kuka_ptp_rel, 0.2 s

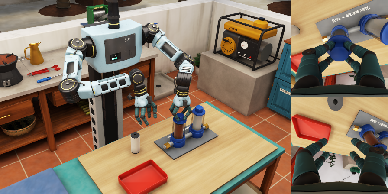R joints 65 36 -69 109 -121 89 137, 496 -85 247, 29 10 -95, -34 94 0, 53, tips 19 -35 132, 19 34 131, -19 34 131, -19 -34 131. L joints 58 21 -57 82 -123 103 119, 525 103 202, 0 -1 -100, 32 95 -1, 20, tips 19 18 129, 19 -18 130, -19 -18 130, -19 18 130. Torso joints 807. Base. Camera 1387 -754 1065, -69 50 -53, 58 81 1

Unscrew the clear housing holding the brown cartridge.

R: GRIP(53.3)
L: PTP_REL {A1 0.00, A2 -0.34, A3 0.21, A4 -0.40, A5 -0.24, A6 0.45, A7 3.09}
L: GRIP(5.1)
